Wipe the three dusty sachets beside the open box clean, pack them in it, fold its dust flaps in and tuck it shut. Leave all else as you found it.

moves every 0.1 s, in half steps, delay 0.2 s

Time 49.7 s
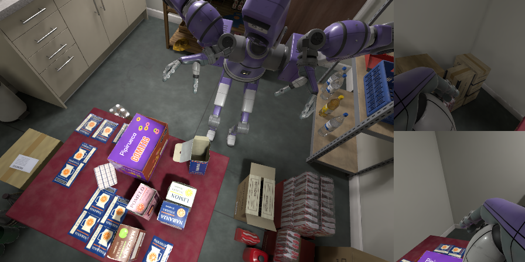C560 R495633370468563429406471518096t515488623i521606624m504606625r487607622e482590446 L592630352441566454433491573096t515512623i521394624m504394625r487393622e677596404

hold
R500496500e504492505 L500496500e499490507
R501484502e515472513 L501484502e497472521
R502468504e522452518 L500466504e494452534
R502454504e524444522 L502454504e493442537
R500444500e523442525 L500446500498500501500e493440537
R498448501498500501500e520446519 L500450500e493444528
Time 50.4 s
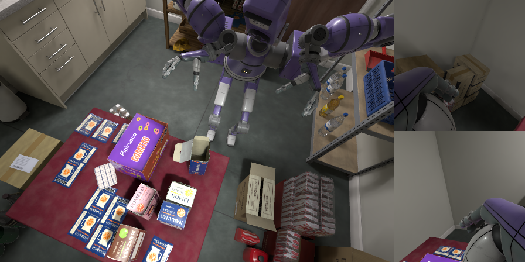C560 R495628371468563429406471518096t515488623i521606624m504606625r487607622e485585449 L592625352441566454433491574096t515512623i521394624m504394625r487393622e677591408

R500456500e515450513 L500454500e493448521
R500460500500500500500e513452509 L500458500e493450519
R500458500e513452509 L500458500e493450517
R500458500e513452509 L500458500e493450517
R500456500e513452509 L500456500e493450517
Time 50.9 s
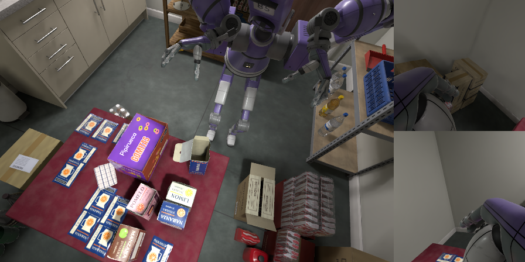C560 R495615371467562429406471518096t515488623i521606624m504606625r487607622e489570453 L592613352441566454433491574096t515512623i521394624m504394625r487393622e675576415

R500460500e512454506 L500460500e494450514
R499460498e509454505 L499460498e492450515
R499464498e506456499 L499464498e490450516
R499476498e502462495 L499476498502500499500e491454513
R501492497502500499500e501480493 Le493472508
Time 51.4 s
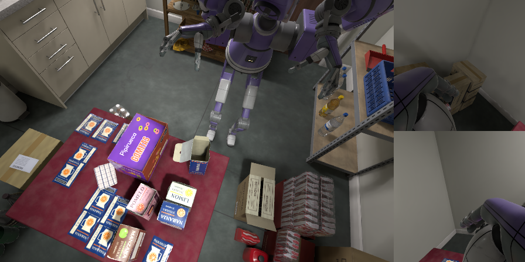C560 R495604370467562429406471518096t515488623i521606624m504606625r487607622e493558455 L592601352441566454433491574096t515512623i521394624m504394625r487393622e673563420

hold
hold
hold
L500498500
hold
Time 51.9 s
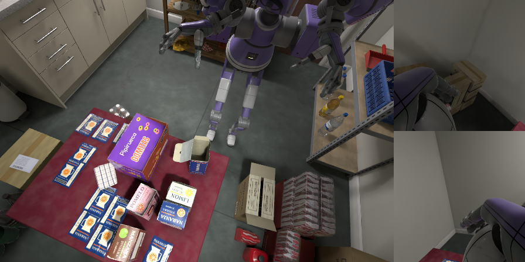C560 R495603370468563429406471518096t515488623i521606624m504606625r487607622e493553454 L592600352441566454433491573096t515512623i521394624m504394625r487393622e672557421

Li499500500m500507500r500502500
Li497500500m500533494r500520501
Li495500500m501556473r501552487
Li495500500m502552457r502563458
Lm501529460r502543447
Lr502515460
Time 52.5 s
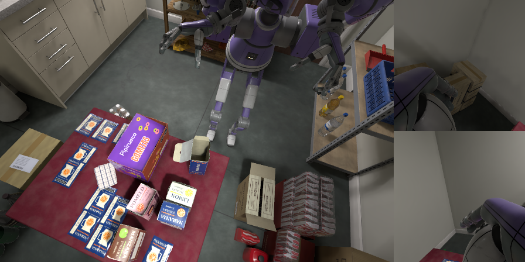C560 R495602370468563429406472518096t515488623i521606624m504606625r487607622e493553454 L592600352441566454433491573086t515512623i518395624m505427618r488417622e672557421

Lm501503491r501502485
Lm501500494r500500494
Lr500500497
hold
hold
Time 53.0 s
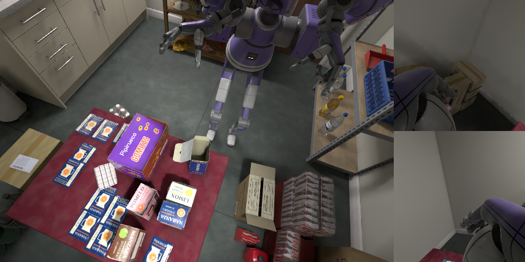C560 R495602370468563429406472518096t515488623i521606624m504606625r487607622e493553454 L592600352441566454433491573071t515512623i515395624m506457577r490460569e672557421

hold
Rm500499500
Ri498500500m500488501r500494501
Ri496500500m500457488r500467498
Ri495500500m502442464r502438474
Rm502455454r502444453
Ri498500500m502479465r504469450
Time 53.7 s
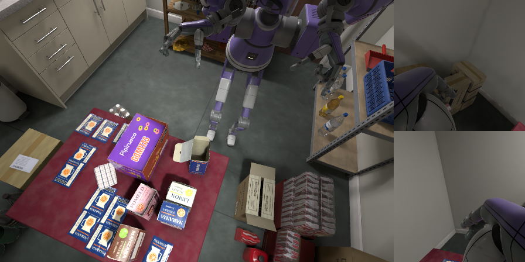C560 R495602370468563429406472518088t515488623i518605624m504577621r487586622e493553454 L592600352441566454433491573072t515512623i515395624m507456574r490460566e672557421

Rr502492472
Rm500498493
Rm500500495r500500495
hold
hold
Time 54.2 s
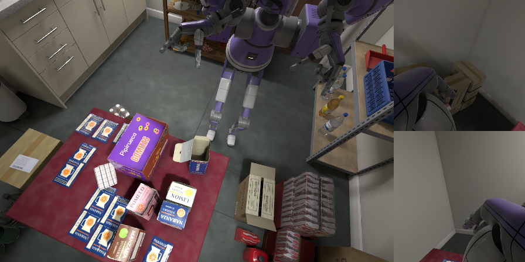C560 R495602370468563429406472518072t515488623i516605624m506543577r490539570e493553454 L592600352441566454433491573072t515512623i515395624m507456574r490460566e672557421

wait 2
L500502500501500502500
L497504504505500506500
L495508507510500511500e504502500
L492510511515498517500e505502502
L487514515521498525500e509506500
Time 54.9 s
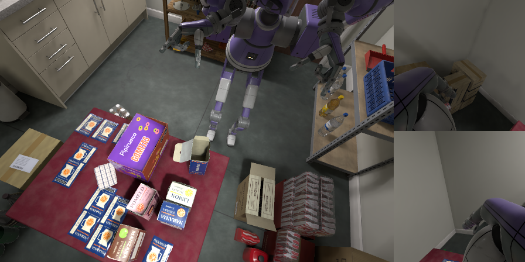C560 R495602370468563429406472518072t515488623i516605624m506544574r490540566e493553454 L592600352440566455433488573072t515512623i515395624m507456574r490460566e672557421

L483514519526498532500e513512498
L477512522532496540500e517514498
L473508526535494545500e519516498
L469500528539492552500e521518497
L466492530544492559500e525520497
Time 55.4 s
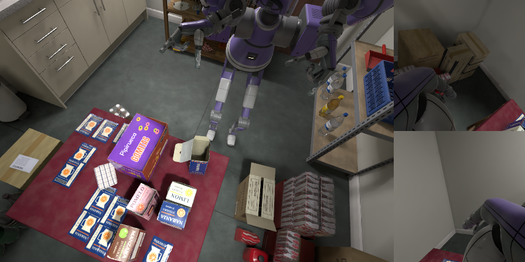C560 R495602370468563429406471518072t515488623i516605624m506544574r490540566e493553454 L588603357425557466438458566072t515512623i515395624m507456574r490460566e675559421

L465480528548490563500e524522495
R500500500 L464468526554486572500e526526494
L467454518557482577500e529528495
L476440509558480579500e529530495
L486428498561478581500e531534494
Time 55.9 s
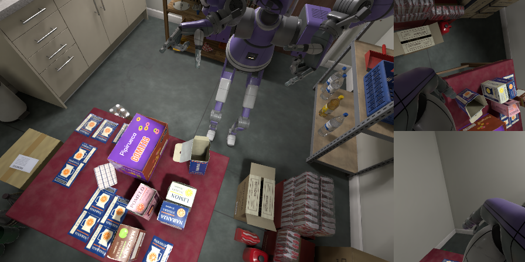C560 R495602370468563429406472518072t515488623i516605624m506544574r490540566e493553454 L578598364406521474471410533072t515512623i515395624m507456574r490460566e680564420

L497420484566474586500e530536492
L512418470568472587500e530538492
L529418455574468589500e530540492
L547428442576468588500e528542493
L562440430577466587500
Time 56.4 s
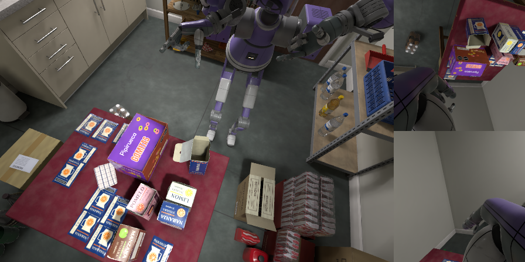C560 R495602370468563429406472518072t515488623i516605624m506544574r490540566e493553454 L575577361418473450542412479072t515512623i515395624m507456574r490460566e687572419

L575458422581464585500
L585482417584464582500
L590508419585464579500e523544493
L592530423586464576500e522546491
L586554434585468570500e519544493
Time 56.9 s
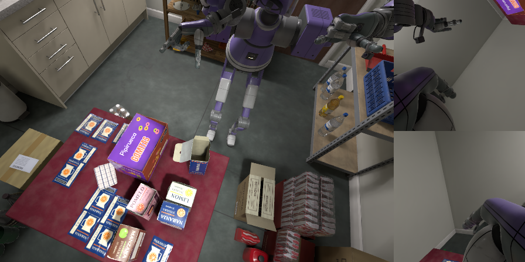C560 R495602370468563429406472518072t515488623i516605624m506544574r490540566e493553454 L593564341463479409593492464072t515512623i515395624m507456574r490460566e694582418

L577570448585470566500e515542495
L564582463584474559500e513538496
L551590478584476555500e511534495
L540592492582478551500e511536495
L529592504577482545500
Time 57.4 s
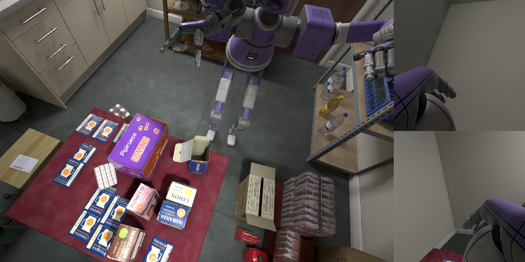C560 R495602370468563429406472518072t515488623i516605624m506544574r490540566e493553454 L616581325486541410578560515072t515512623i515395624m507456574r490460566e699593417

L519586516573486541500
L509574524566490535500
L503568530561492530500
L498558532557494526500
L495546531549496523500
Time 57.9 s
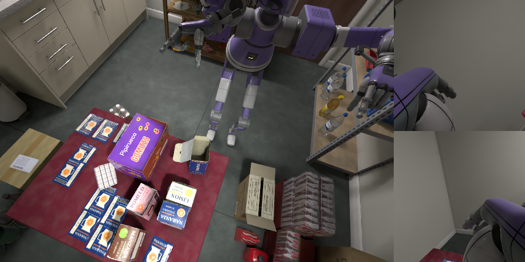C560 R495602370468563429406472518072t515488623i516605624m506544574r490540566e493553454 L622606328471583452547556568072t515512623i515395624m507456574r490460566e701602415

L494536529542498518500
L495528527534500515500
L495522522528500511500
L496514515520500508500
L498508510
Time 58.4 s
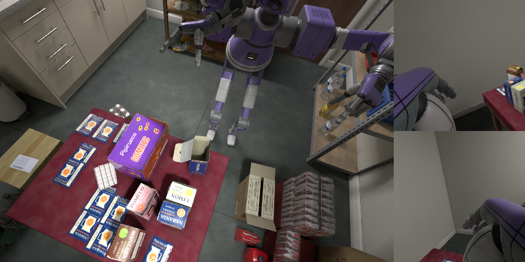C560 R495602370468563429406472518072t515488623i516605624m506544574r490540566e493553454 L621618338455589487535530588072t515512623i515395624m507456574r490460566e702607415

L498502505503502501500
hold
hold
hold
hold
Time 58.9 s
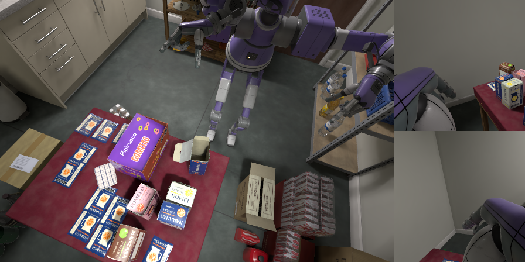C560 R495602370468563429406472518072t515488623i516605624m506544574r490540566e493553454 L620620341452588496535524591072t515512623i515395624m507456574r490460566e702609415

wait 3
R500502500499500498500
R500508500498500492500
R502518499499500480500e490504507
R504528500499500470500e487506511
R509534500496502460500e481512516
R517542498495502447500e474518519
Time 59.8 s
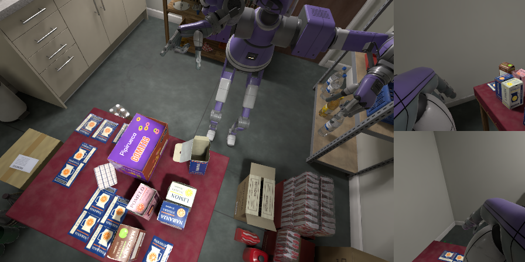C560 R495605370474565429404481518072t515488623i516605624m506544574r490540566e492554455 L620620341452588496535524591072t515512623i515395624m507456574r490460566e702608415

R526542499492504437500e468522522
R539540497490504425500e466526525
R550534494487506413500e462532527
R562520490483510404500e458538527
R571500486480514394500e456544528
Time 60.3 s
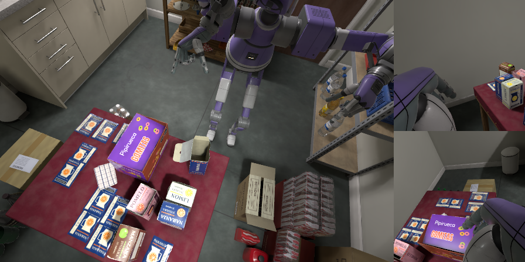C560 R504615369509565424409536520072t515488623i516606624m506544574r490540566e485558460 L620620341452588496535524591072t515512623i515395624m507456574r490460566e702608415

R573476481480516385500e454550529
R568446476479518377500e454556529
R558416472476524367500e453564527
R534388470476528363500e453570523
R501370471478528357500e454574520
